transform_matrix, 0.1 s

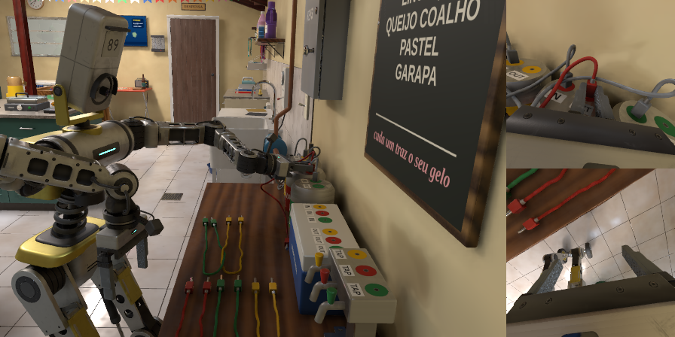R 341 -292 102, 0 0 -100, 0 -100 0, 110. L 630 318 199, 84 52 -13, 53 -85 0, 17. Base. Camera 768 -912 553, -24 93 -28, 97 26 2
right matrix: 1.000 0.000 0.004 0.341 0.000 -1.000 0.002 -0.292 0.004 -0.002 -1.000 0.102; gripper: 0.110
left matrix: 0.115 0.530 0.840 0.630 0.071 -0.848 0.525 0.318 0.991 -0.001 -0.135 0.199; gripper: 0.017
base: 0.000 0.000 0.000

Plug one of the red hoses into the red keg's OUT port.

right matrix: 1.000 0.000 0.000 0.344 0.000 -1.000 0.000 -0.290 0.000 0.000 -1.000 0.102
left matrix: 0.144 0.526 0.838 0.630 0.079 -0.851 0.520 0.319 0.986 -0.008 -0.164 0.190; gripper: 0.000
